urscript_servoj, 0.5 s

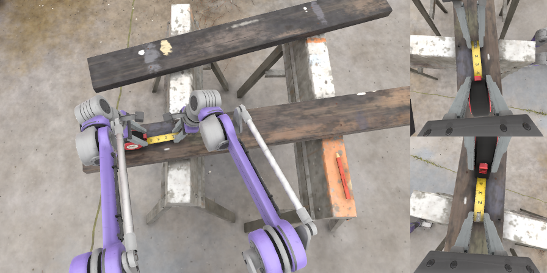R joints -19 62 98 22 78 96, 618 158 789, -6 42 -91, 99 15 0, 23. L joints 15 46 105 22 85 81, 601 262 827, 4 -33 -94, -99 -15 1, 35. Torso joints 276. Camera 263 59 1760, 34 0 -94, -2 -100 -1
servoj([-0.3322, 1.0875, 1.7064, 0.3917, 1.3646, 1.6777]) # right
rq_move(181) # right
servoj([0.2559, 0.7989, 1.8345, 0.3789, 1.4830, 1.4197]) # left
rq_move(143) # left
set_torso([0.276])

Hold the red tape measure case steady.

servoj([-0.2150, 1.0227, 1.7391, 0.3525, 1.4097, 1.5867]) # right
rq_move(255) # right
servoj([0.2560, 0.7990, 1.8347, 0.3778, 1.4839, 1.4183]) # left
rq_move(252) # left
